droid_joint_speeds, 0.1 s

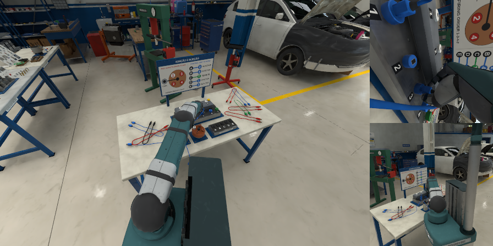R joints 102 73 48 7 -54, -126 -802 900, -56 -31 -77, 48 -88 0, 11, tips 16 29 124, 15 65 125, 7 45 64. Torso joints 673. Base. Head -85 45. Camera -53 91 1628, 6 -71 -71, -100 -9 0

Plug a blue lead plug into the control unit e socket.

[-0.05, -0.39, 0.38, 0.00, -0.03, 0.87, -0.010, -0.007, 0.000, 0.000, 0.000, 0.000, -0.010, -0.010, 0.053, 0.000, 0.000, 0.000, 0.00, 0.00, 0.00]
